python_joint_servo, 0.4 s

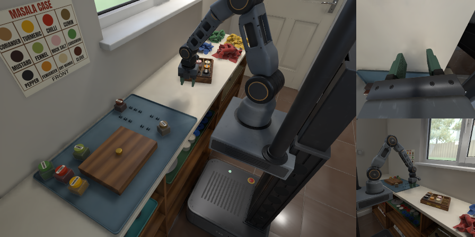R joints 13 23 123 -10 33 72, 428 -104 97, 2 -10 -100, -97 -22 1, 48. Torso joints 541. Base. Camera 46 734 703, 33 -64 -69, -88 -48 2
arm.servo_j([0.231, 0.395, 2.142, -0.170, 0.572, 1.255])
arm.gripper.move(0.048)
torso.move(0.541)
base.move(0.000, 0.000, 0.000)

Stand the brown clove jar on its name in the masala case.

arm.servo_j([-0.101, 0.519, 1.970, -0.390, 0.635, 1.632])
arm.gripper.move(0.051)
